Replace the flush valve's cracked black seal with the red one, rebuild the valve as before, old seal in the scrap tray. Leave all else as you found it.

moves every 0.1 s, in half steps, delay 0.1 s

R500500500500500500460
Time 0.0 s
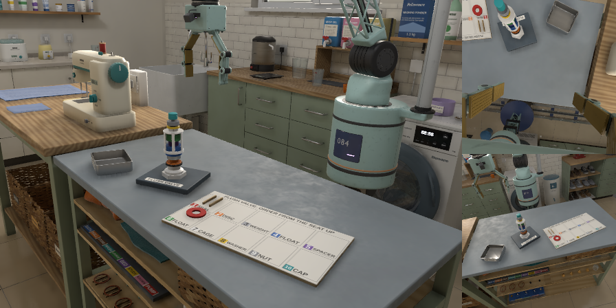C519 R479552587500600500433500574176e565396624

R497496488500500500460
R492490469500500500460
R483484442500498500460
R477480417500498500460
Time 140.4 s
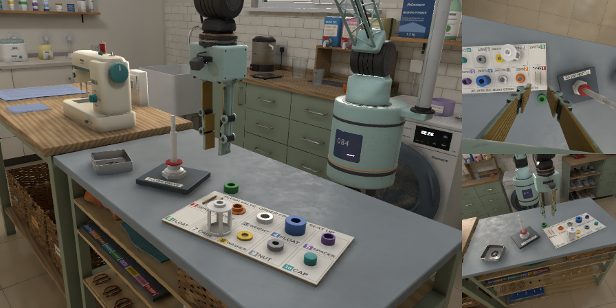C519 R495577487500600501430499571046e560430564

R558576443
R549584451
R536588464
R518574481
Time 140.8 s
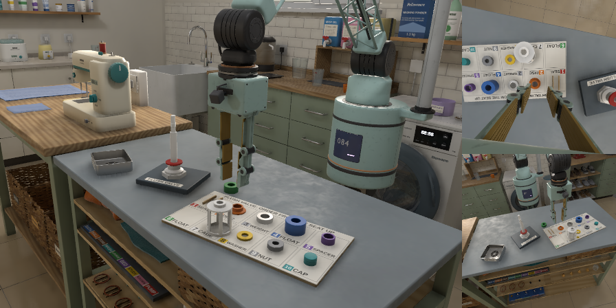C519 R506593475500600502430499571046e563438552

R506550494
R500522500
R500508500
hold
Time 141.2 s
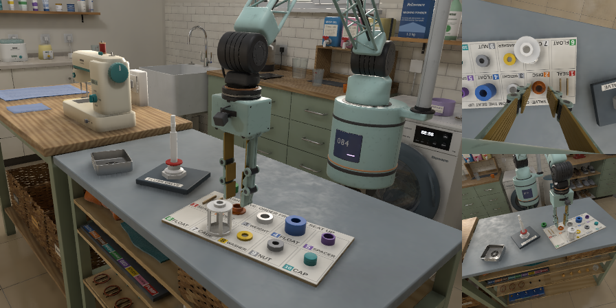C519 R508602474500600501430499571046e562444548

hold
R500512500
R500524500498498501500
R500530500
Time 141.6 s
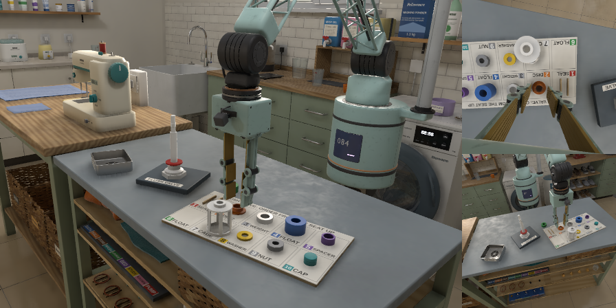C519 R508603474500600500430500571046e562444548

R500520500
R500510500
hold
hold
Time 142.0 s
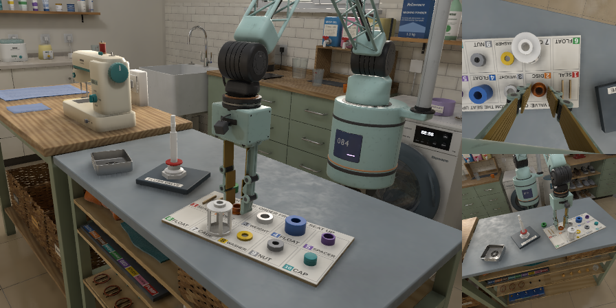C519 R508607474500600500429500571046e561447547

R500500500500500500473
hold
hold
hold
hold
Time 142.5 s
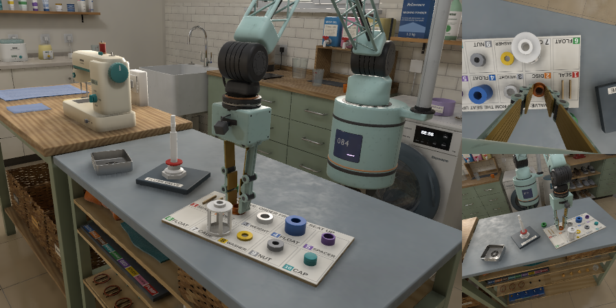C519 R508607474500600500429500571029e561447547

hold
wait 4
R500476500
R498450504
R485422517
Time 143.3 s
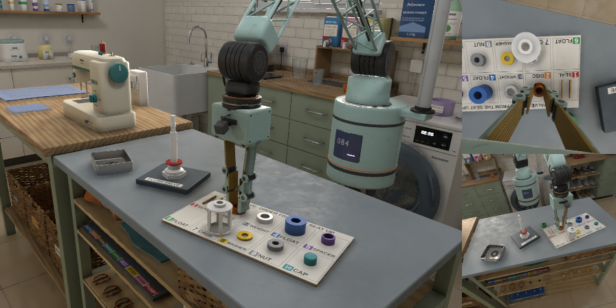C519 R508606474500600500429500571028e562446547

R469412533
R453412548
R446414557
R443418559
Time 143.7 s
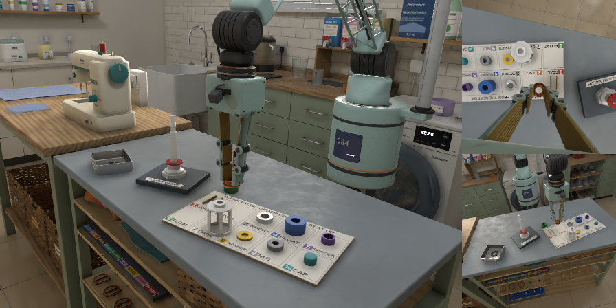C519 R502589480499600499429500570028e562436556

R443418559
R441418560
R442420557
R439422559
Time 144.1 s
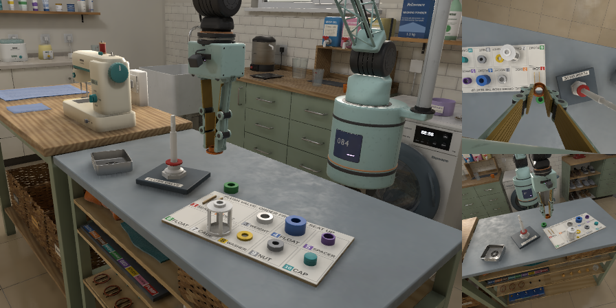C519 R491572492500600499429501571028e560427568

R438428562
R433444570
R425460575
R420480579
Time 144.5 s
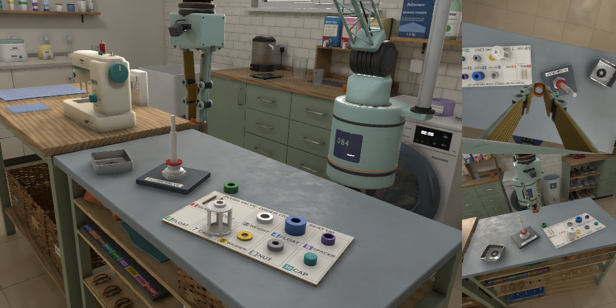C519 R478557505500600499429501570028e556422578

R423496577
R440510558
R461518540
R483516518
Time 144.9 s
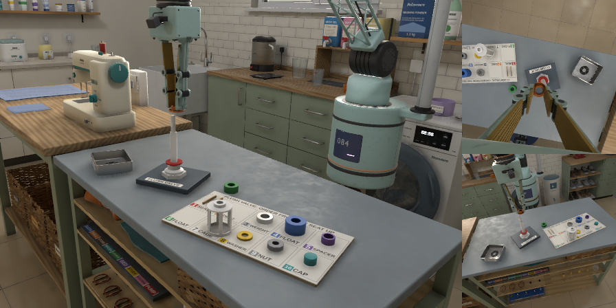C519 R463555520501600499429502571028e548423586

hold
hold
hold
R502520499
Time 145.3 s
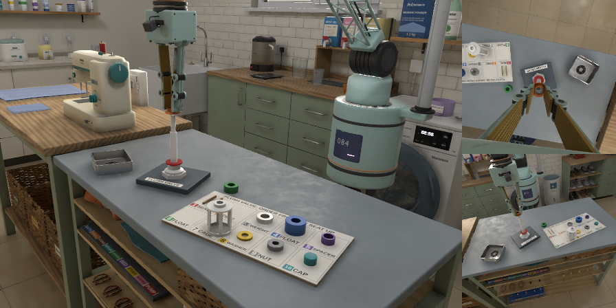C519 R461557522500600500429500571028e547423587

R502540499
R499558498
R500558500
R500558500
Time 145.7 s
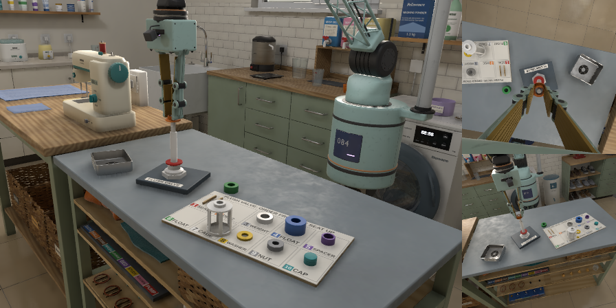C519 R461564522500600500429500571028e545426585

R500560500
R500560500
R500558500
R500558500
